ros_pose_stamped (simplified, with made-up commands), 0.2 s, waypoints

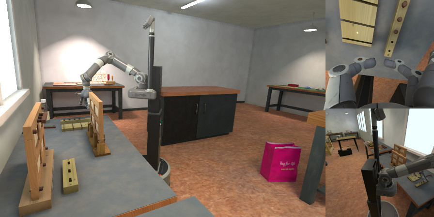R 492 315 150, 1 -3 -100, 67 -74 3, 17, tips 0 -21 157, 30 125 157, 0 20 160, -30 125 157. Base. Camera -348 1955 567, 9 -97 -22, -99 -10 5
pose: {position: {x: 0.4921, y: 0.3154, z: 0.1502}, orientation: {x: 0.932, y: 0.361, z: -0.002, w: 0.016}}
gripper: {position: 0.0174}
thumb: {thumb_x: 0.0000, thumb_y: -0.0211, thumb_z: 0.1574}
index: {index_x: 0.0303, index_y: 0.1245, index_z: 0.1570}
middle: {middle_x: 0.0000, middle_y: 0.0196, middle_z: 0.1600}
ring: {ring_x: -0.0303, ring_y: 0.1248, ring_z: 0.1568}
base: {forward: 0.0000, left: 0.0000, turn_left: 0.000}

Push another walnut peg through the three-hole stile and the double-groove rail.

pose: {position: {x: 0.5351, y: 0.3123, z: 0.1170}, orientation: {x: 0.944, y: 0.328, z: 0.008, w: 0.023}}
gripper: {position: 0.0171}
thumb: {thumb_x: 0.0000, thumb_y: -0.0209, thumb_z: 0.1570}
index: {index_x: 0.0303, index_y: 0.1242, index_z: 0.1576}
middle: {middle_x: 0.0000, middle_y: 0.0197, middle_z: 0.1599}
ring: {ring_x: -0.0303, ring_y: 0.1243, ring_z: 0.1579}
base: {forward: 0.0000, left: 0.0000, turn_left: 0.001}
